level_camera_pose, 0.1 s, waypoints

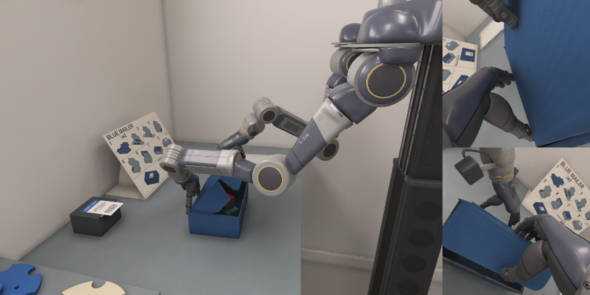R 18 410 892, -1 100 0, -98 -1 21, 73, tips 15 3 124, 21 91 126, 4 91 125, -12 91 122, -28 93 108. L -113 518 866, 0 100 0, -15 0 -99, 96, tips 15 12 123, 21 -106 124, 4 -106 125, -13 -107 122, -28 -104 102. Base. Camera 1388, -1 35 94, 100 3 0
R504602473499600500402499521073t500500500i500500500m500500500r500500500l500500500 L472630466500600500485500401096t500500500i500500500m500500500r500500500l500500500 B500500500

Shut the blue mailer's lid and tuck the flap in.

R504612473494600501402494520071i500499499m499499500r501500500l500499500 L472630466500600500484500401096m500501500 B500501499
